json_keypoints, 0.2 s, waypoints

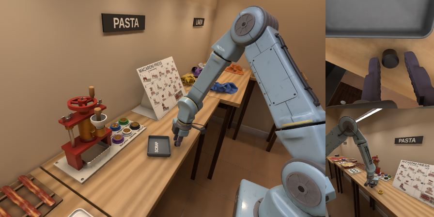R 453 -198 24, 10 10 -99, 67 -74 -1, 31. Base. Camera 266 385 528, 38 -79 -48, -88 -46 7
{"arm": {"points": [441.0, -210.4, 142.6, 436.4, -179.3, 24.0, 470.4, -217.3, 23.7]}, "base": [0.0, 0.0, 0.000]}

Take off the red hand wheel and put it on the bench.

{"arm": {"points": [445.8, -205.7, 171.6, 441.1, -174.6, 53.0, 475.2, -212.6, 52.7]}, "base": [0.0, -0.1, 0.000]}
